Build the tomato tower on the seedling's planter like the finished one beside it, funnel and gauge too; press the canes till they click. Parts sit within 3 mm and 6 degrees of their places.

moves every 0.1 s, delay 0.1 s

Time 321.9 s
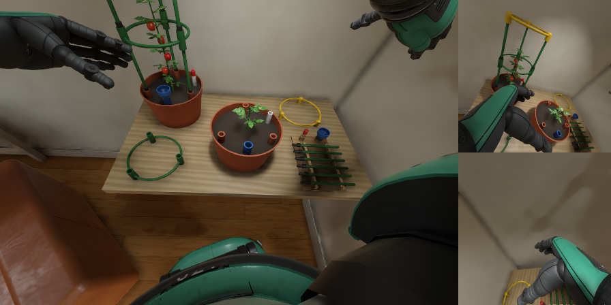C556 R580529344520559578597500475096t515488623i521606624m504606625r487607622l472604602e606482261 L455538317585552507514491401096t515512623i521394624m504394625r487393622l472396602e400578238 E482548

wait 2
R498504500499499502500
R496510501497498506500
R493517502494497510500e505506501
R488523502493495514500e506507500
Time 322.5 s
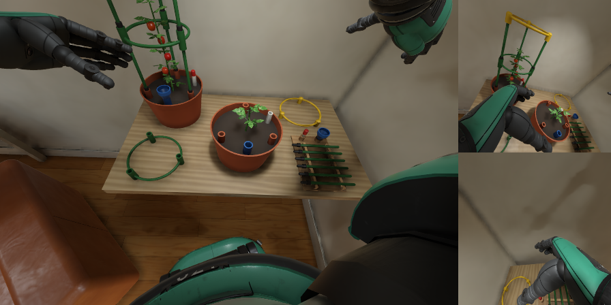C556 R578533345513564575597507477096t515488623i521606624m504606625r487607622l472604602e607484261 L455538317585552507514491401096t515512623i521394624m504394625r487393622l472396602e400578238 E482548

R482527502491493518500e508510501
R475530501490491522500e511514502
R468532500490491526500e512518503
R460530499490490530500e513521503
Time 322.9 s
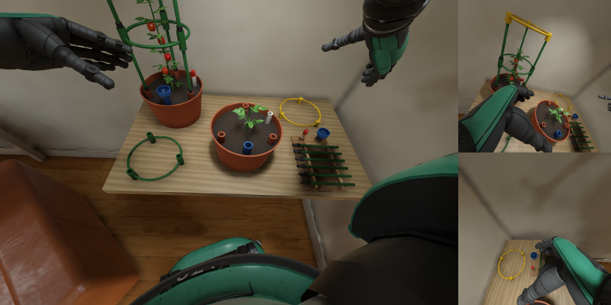C556 R566547345482573566593535486096t515488623i521606624m504606625r487607622l472604602e611490263 L455538318585552508514491401096t515512623i521394624m504394625r487393622l472396602e400578238 E482548

R452525498490489534500e514524504
R444517497492488539500e514526504
R438507497494489543500e513528505
R435493499495491546500e512531507
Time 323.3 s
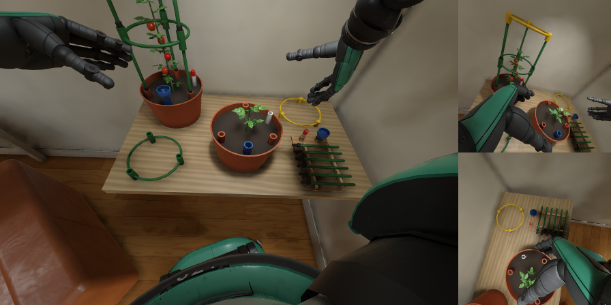C556 R540554344435556550561578492096t515488623i521606624m504606625r487607622l472604602e617501265 L455538318585552507514491401096t515512623i521394624m504394625r487393622l472396602e400578238 E482548

R437479502496493548500e511534509
R442465506498496550500e509536510
R452453512500501552500e507538510
R466446519499506553500e504538511
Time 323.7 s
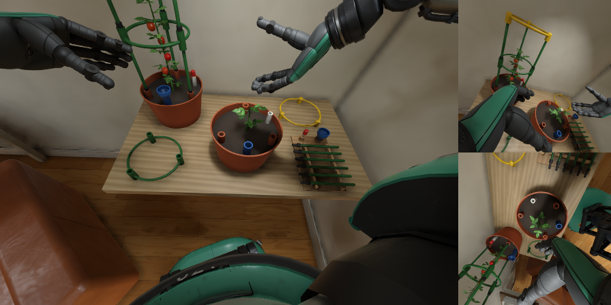C556 R515538346411498545493599491096t515488623i521606624m504606625r487607622l472604602e621515269 L455538318585552507514491401096t515512623i521394624m504394625r487393622l472396602e400578238 E482548

R482444528498510552500e501540513
R497448536496515549500
R511457543491520547500
R522471546486523544500
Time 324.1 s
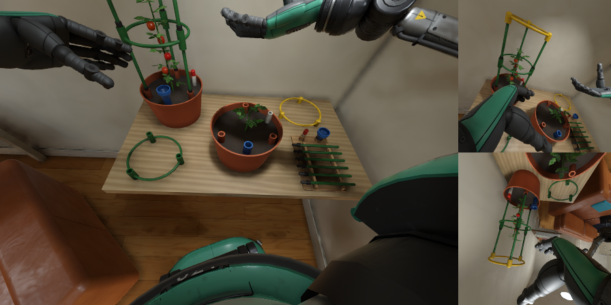C556 R514514361446446564426567494096t515488623i521606624m504606625r487607622l472604602e620532275 L455538317585552507514491401096t515512623i521394624m504394625r487393622l472396602e399578238 E482548

R528486547481524541500
R529500544476523539500
R527514540473522537500e484528519
R522526533471521534500e482528519
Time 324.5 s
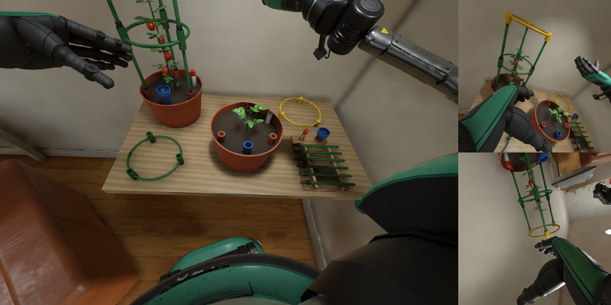C556 R529514381504458590402515511096t515488623i521606624m504606625r487607622l472604602e615544282 L455538317585552508514491401096t515512623i521394624m504394625r487393622l472396602e399578238 E482548

R514536526470519530500e481523519
R506541517470516526500e480517519
R499545509471515522500e480514518
R494546502471514518500e479512518
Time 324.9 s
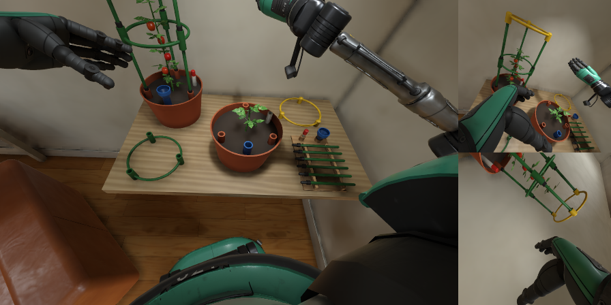C556 R533533390535508593408487536096t515488623i521606624m504606625r487607622l472604602e606552291 L455538318585552507514491401096t515512623i521394624m504394625r487393622l472396602e399578238 E482548

R490543496473512514500e480509517
R489540492475511512500e481507516
R489535490477511510500e482505514
R490529488480510507500e483503513
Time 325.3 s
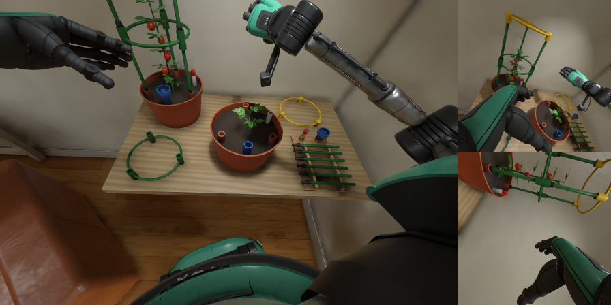C556 R529553387545548575418488556096t515488623i521606624m504606625r487607622l472604602e598555297 L455538317585552507514491401096t515512623i521394624m504394625r487393622l472396602e400578238 E482548

R491524487483509505500e486501511
R492520488485507504500e488501509
R494514490488506503500e490500507
R496511491492505502500e492500505
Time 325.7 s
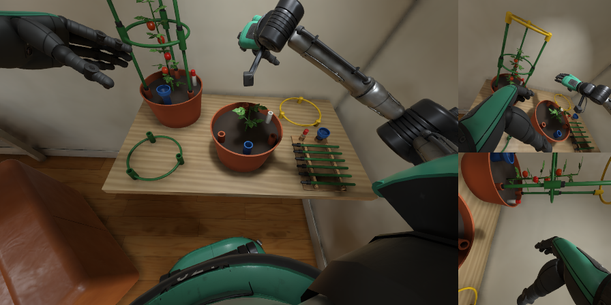C556 R526562381549566557426497567096t515488623i521606624m504606625r487607622l472604602e592556301 L455538317585552507514491401096t515512623i521394624m504394625r487393622l472396602e400578238 E482548

R497507494495503501500e495500503
R498503497497501500500
hold
hold
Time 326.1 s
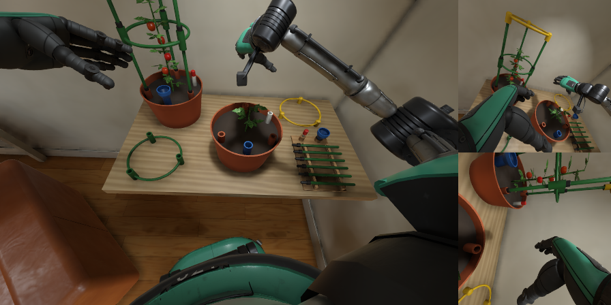C556 R525565379550569552428500569096t515488623i521606624m504606625r487607622l472604602e591556302 L455538318585552507514491401096t515512623i521394624m504394625r487393622l472396602e400578238 E482548

hold
hold
hold
R501499499
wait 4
R499499500e492514499
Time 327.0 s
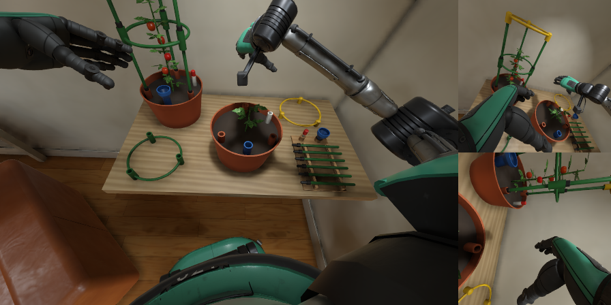C556 R526565379550569552428500569096t515488623i521606624m504606625r487607622l472604602e591556302 L455538318585552507514491401096t515512623i521394624m504394625r487393622l472396602e400578238 E482548

Re484527497
Re480532495
Re478530494
R500499500e475529493
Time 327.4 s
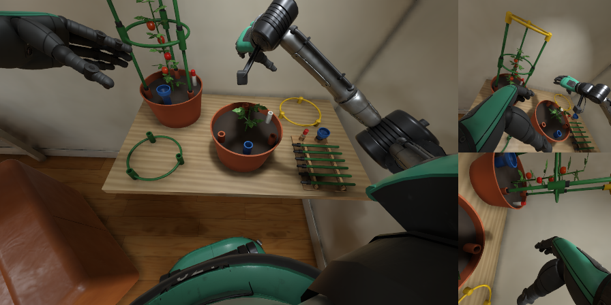C556 R525564379550570552428500569096t515488623i521606624m504606625r487607622l472604602e583568300 L455538317585552507514491401096t515512623i521394624m504394625r487393622l472396602e400578238 E482548

Re472528492
Re470527491
Re474521492
hold
